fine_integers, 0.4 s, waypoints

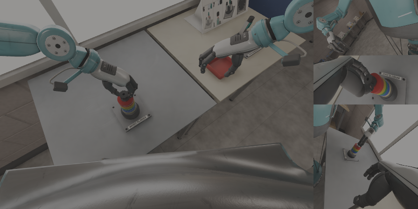R 405 -229 1005, 0 0 -100, 36 93 0, 63, tips 15 8 124, 22 85 125, 4 85 125. L 377 87 955, 0 0 -100, 10 99 0, 22, tips 15 -29 124, 22 -68 125, 4 -65 125. Base. Camera 125 -6 1358, 44 -4 -90, -9 -100 0
40452,-22884,100468,-5716,-30870,-17,6250,1493,777,12440,2163,8515,12538,364,8539,12508,37682,8717,95508,1570,31343,-20,2246,1474,-2888,12353,2194,-6797,12513,422,-6470,12464,0,0,0

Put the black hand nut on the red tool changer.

40430,-22876,100454,-5716,-30869,-17,6267,1495,764,12438,2161,8497,12537,367,8559,12511,37553,8689,95405,10233,29720,85,790,1872,-5368,11452,2048,-4863,11868,479,-5932,12262,-11,-9,2
